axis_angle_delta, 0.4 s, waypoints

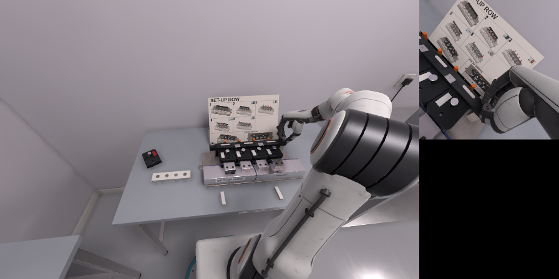R 550 -307 955, -2 1 -100, 96 27 -1, 15, tips 22 48 176, 33 84 177, 8 84 178, -14 58 83, -30 58 75. Base. Head -6 42. Camera 24 146 1457, 74 -8 -67, -10 -99 0

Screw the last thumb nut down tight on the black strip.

position: 0.0 0.1 0.1; rotation: -0.05 -0.04 -1.00 27.3; gripper: 0.1; thumb: 0.2 2.8 -1.0; index: -0.2 -1.2 -0.4; middle: 0.0 -1.4 -0.6; ring: -0.1 0.2 -0.4; little: 0.0 0.1 -0.3
base: 0.0 0.0 0.0
